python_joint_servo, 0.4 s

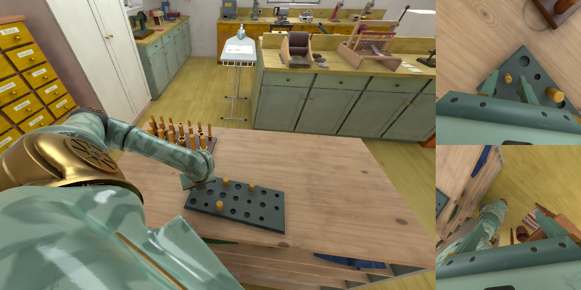R joints 142 74 -119 125 -111 121 -172, 329 -336 368, 0 1 -100, 0 -100 -1, 110. L joints 29 71 -66 128 68 -101 158, 293 371 46, 13 29 -95, 91 -41 0, 42. Torso joints 432. Base. Camera 95 58 613, 50 51 -70, 71 -70 0
right.servo_j([2.477, 1.297, -2.069, 2.188, -1.929, 2.113, -3.004])
right.gripper.move(0.110)
left.servo_j([0.509, 1.247, -1.148, 2.236, 1.178, -1.756, 2.766])
left.gripper.move(0.042)
torso.move(0.432)
base.move(0.000, 0.000, 0.000)

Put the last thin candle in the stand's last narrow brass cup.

left.servo_j([0.497, 1.241, -1.153, 2.225, 1.155, -1.740, 2.761])
